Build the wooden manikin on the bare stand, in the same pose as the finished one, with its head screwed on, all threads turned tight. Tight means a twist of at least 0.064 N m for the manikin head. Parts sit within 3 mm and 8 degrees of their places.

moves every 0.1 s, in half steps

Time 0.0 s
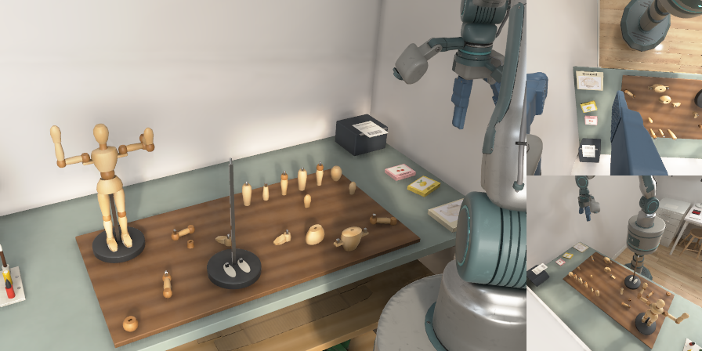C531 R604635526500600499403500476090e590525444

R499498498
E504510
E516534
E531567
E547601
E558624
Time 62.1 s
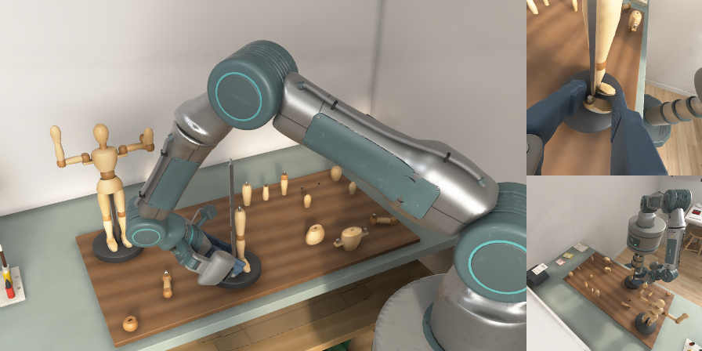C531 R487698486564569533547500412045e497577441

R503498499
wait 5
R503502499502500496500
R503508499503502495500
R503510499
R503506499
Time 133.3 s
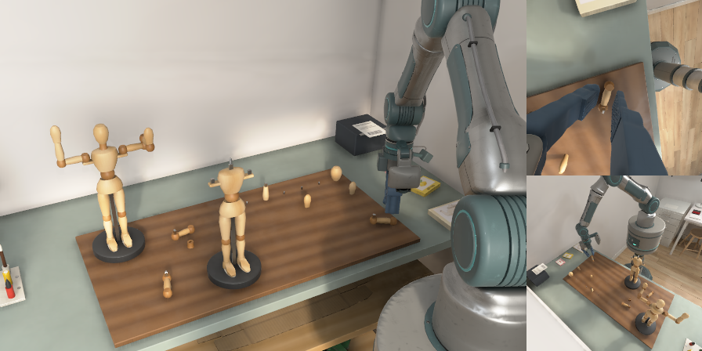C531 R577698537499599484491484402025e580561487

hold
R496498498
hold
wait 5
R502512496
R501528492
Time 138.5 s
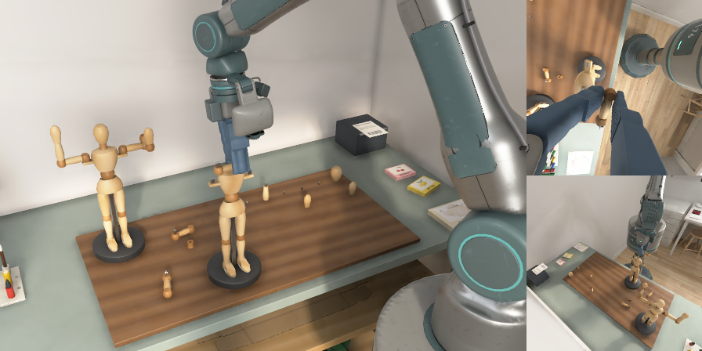C531 R487637481512598487539484409018e544530436

R428506513496486509500
R445520522496490509500
R459528519496494507500
R478526511500496504500
R494520503501498503500
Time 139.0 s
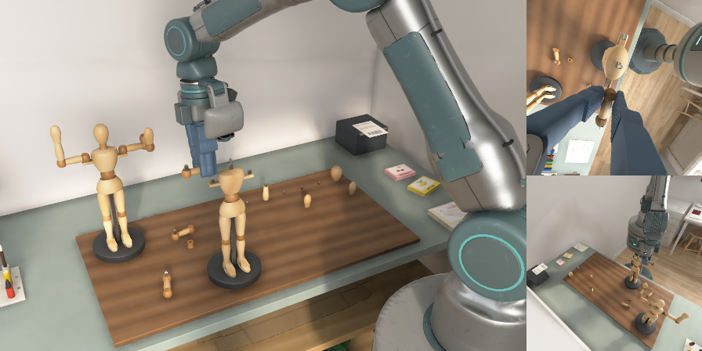C531 R473642485508599485547483414018e535537442

R501510498
hold
R503498499
hold
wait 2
R505496498
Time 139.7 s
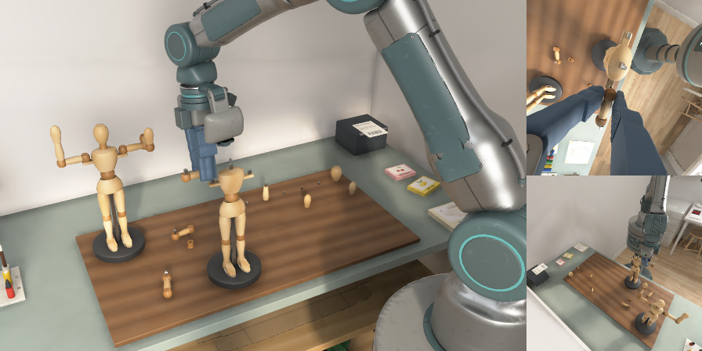C531 R473643485507599485548483414018e534537442

hold
hold
R504498500
hold
hold
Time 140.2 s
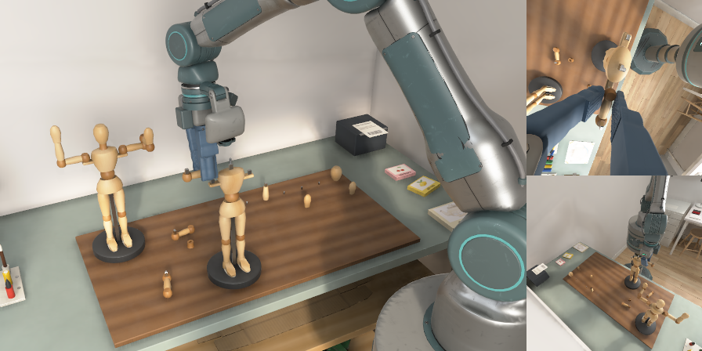C531 R473643486507599485548483414018e535537442

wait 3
R505502498500502500500
R507506499501504498500
R507508499
R504506497
R504504497
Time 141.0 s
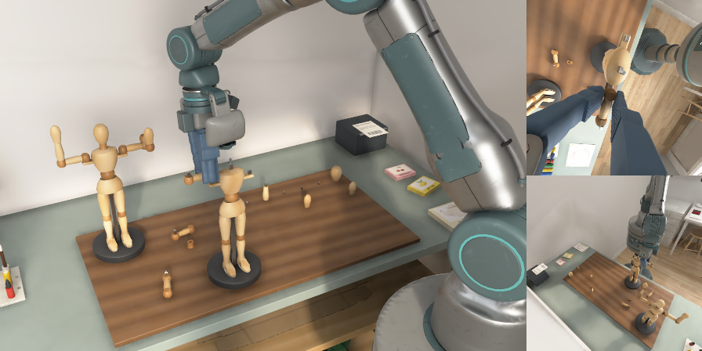C531 R474645486508599485546483413018e534538442

R503502499
R503500499
hold
hold
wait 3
R504502497
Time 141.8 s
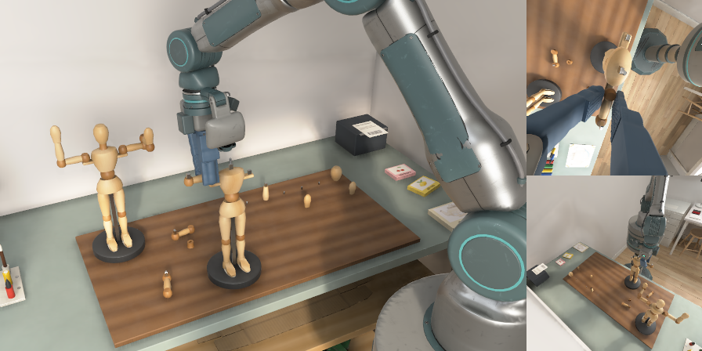C531 R474646486508599485546483413018e534538443

R504508497
R504508497
R503504499
R503500499
hold
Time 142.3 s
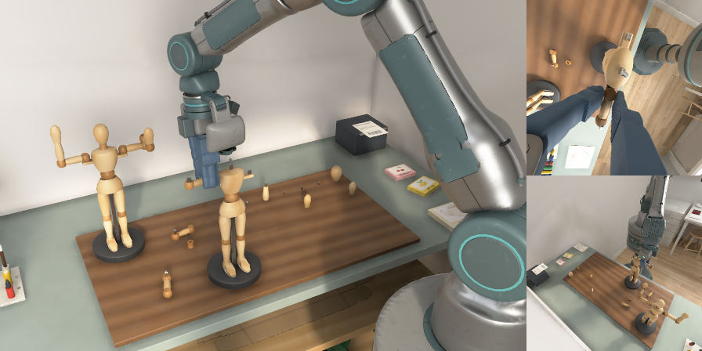C531 R474648486508599485546483413018e533538443

hold
R503498499500500500510
R503498499500500500508
hold
hold
hold
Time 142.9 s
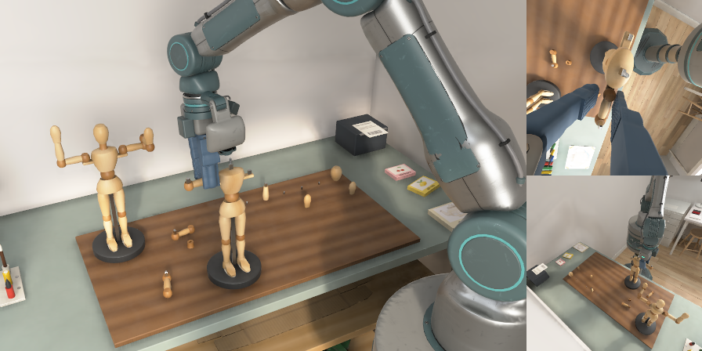C531 R474648486508599485546483413026e533538443

hold
hold
hold
R505486496
R504472493
R500454491500496500500
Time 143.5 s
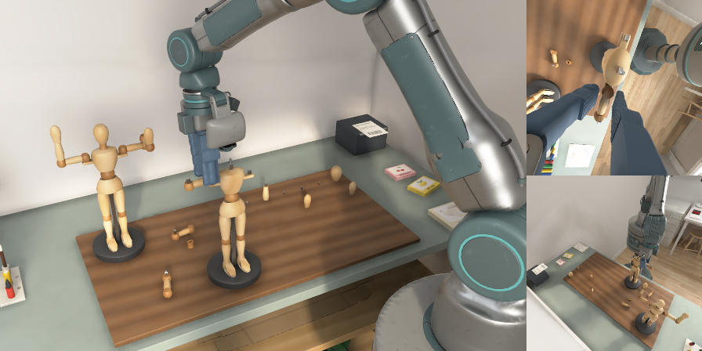C531 R474645485508599485546483413026e534537442

R496444486502490496500
R484448475505476491500
R472462461507462488500
R459488452508448488500
R450512450508440489500
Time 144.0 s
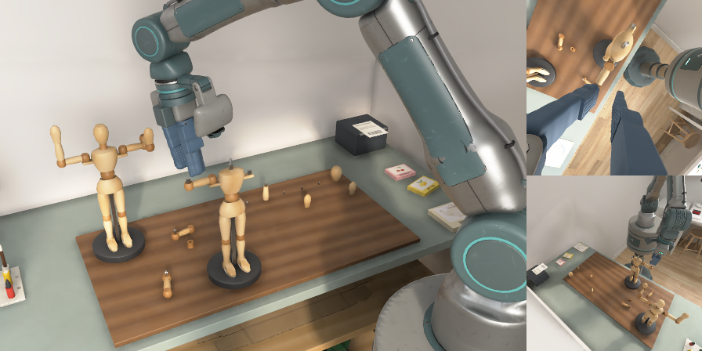C531 R467637477519598494569483430026e531537436

R449538455508436491500
R449560462508436493500
R459588475510438493500
R467608483514442493500
R475622490518448495500
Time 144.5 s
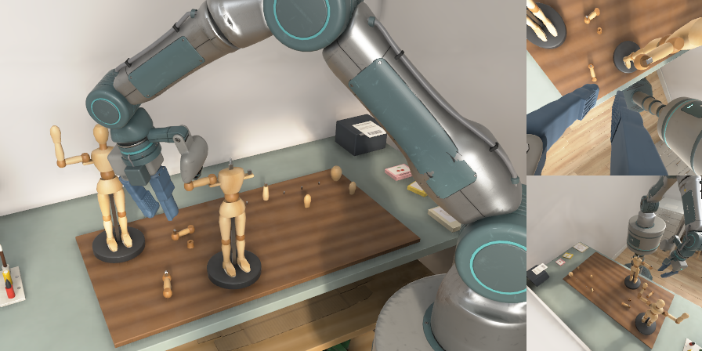C531 R455657470525596516594480474026e517545431

R480624495518454497500
R486620498518458499500
R488612501516460501500
R490600502514466502500
R494586504512474503500
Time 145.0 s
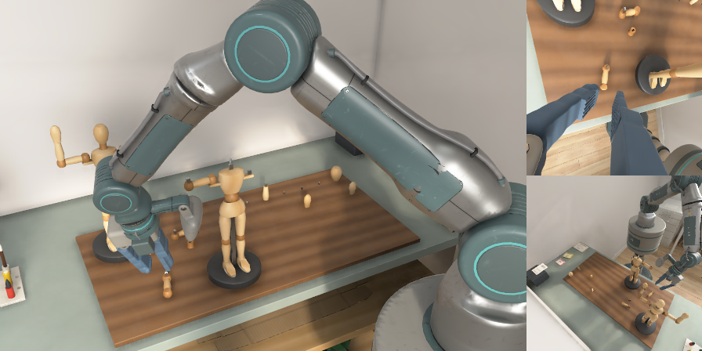C531 R451686471517592536598480505026e504558428

R499570508510482503500
R502554511506490503500
R504534509
R505520507
R505506505
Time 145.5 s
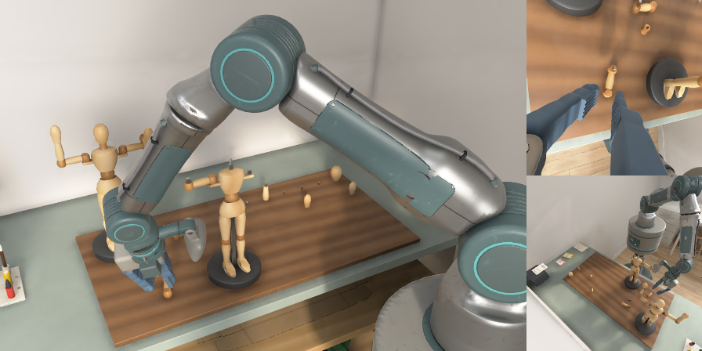C531 R451697473514591540598481510026e499565429

R504502501500500500500
hold
hold
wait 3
R504508509502500500500
R506520520
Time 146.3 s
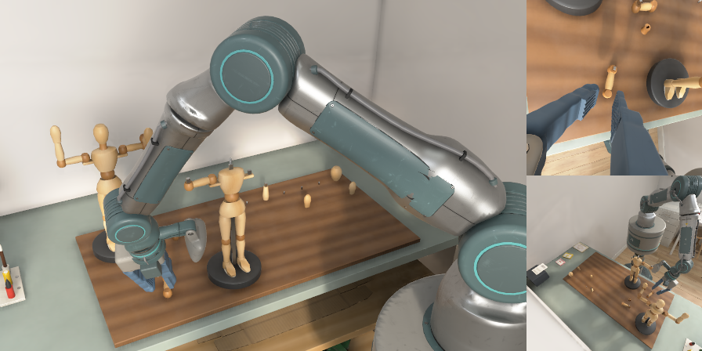C531 R451698474514591540598480510026e499566430

R508532522
R506534520
R504528511
R503518507
R502508502
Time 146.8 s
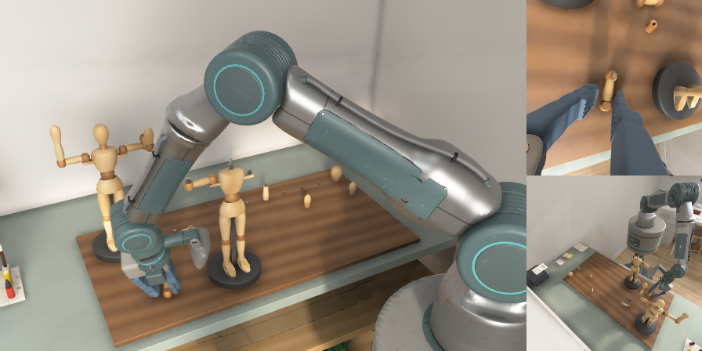C531 R452706478514590540597480510026e497572433

hold
hold
R502498500500500500489
hold
hold
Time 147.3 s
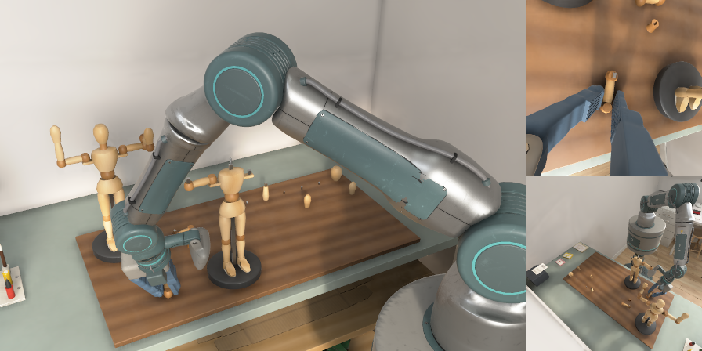C531 R452707478514591540598480510018e497572433

hold
R502494498
R502484498
R502472498
R502458498
R504454499
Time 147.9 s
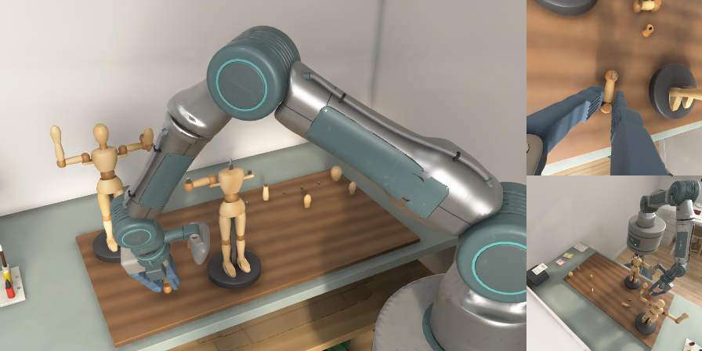C531 R452702478514590540598481511018e498569433

R502460498
R502474498
R500486498
hold
hold
